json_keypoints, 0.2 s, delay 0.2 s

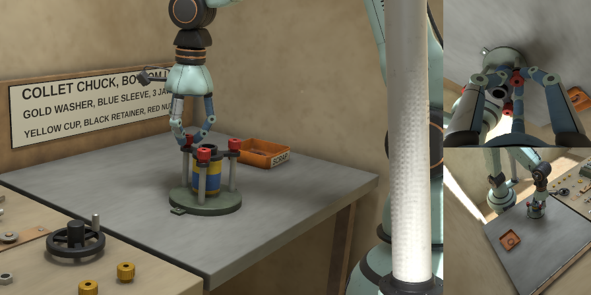R 395 110 124, 0 1 -100, 24 -97 0, 19, tips 0 -17 146, 16 5 146, -14 13 146. Base. Camera -314 936 434, 57 -77 -29, -79 -61 6
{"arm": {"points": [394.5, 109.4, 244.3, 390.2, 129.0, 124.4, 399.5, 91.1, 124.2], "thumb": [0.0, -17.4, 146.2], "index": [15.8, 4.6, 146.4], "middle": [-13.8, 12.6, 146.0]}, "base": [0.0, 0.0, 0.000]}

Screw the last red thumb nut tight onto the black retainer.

{"arm": {"points": [393.7, 109.2, 244.0, 384.7, 148.0, 124.2, 403.0, 71.8, 123.8], "thumb": [0.0, -43.4, 146.3], "index": [38.4, 21.2, 145.7], "middle": [-37.6, 22.8, 146.1]}, "base": [-0.1, 0.0, 0.000]}
